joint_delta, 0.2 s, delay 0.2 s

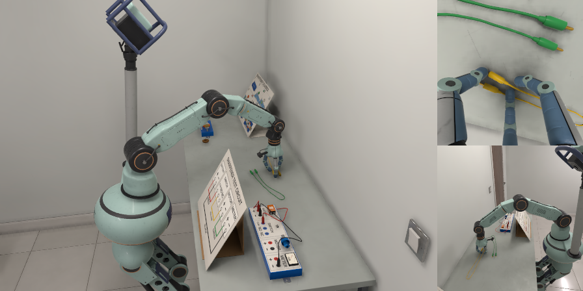R joints -17 52 66 -3 55 -68, 594 185 15, 0 0 -100, 7 100 0, 41, tips 0 -51 147, 15 8 146, -15 8 147. Torso joints 280. Base. Camera 150 -1453 1054, 9 88 -47, 99 -13 -4

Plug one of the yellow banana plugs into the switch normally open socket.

R501499501502500498499t500500499i500500501m500500500 B500500500
